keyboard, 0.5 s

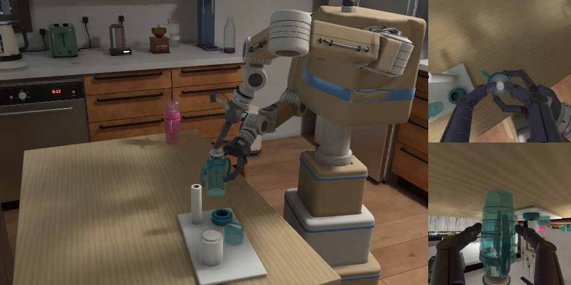R 17 593 1169, -55 47 -69, 78 0 -62, 55, tips 0 -38 146, 0 33 146. L 15 488 1167, -41 91 7, 17 0 99, 9, tips 0 14 145, 0 -11 145. Base. Camera 659, 0 38 92, 100 -1 0

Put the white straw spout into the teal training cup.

R> x15 L> a1 f13 s1 x9 thumb 0 1 1 index 0 -3 2
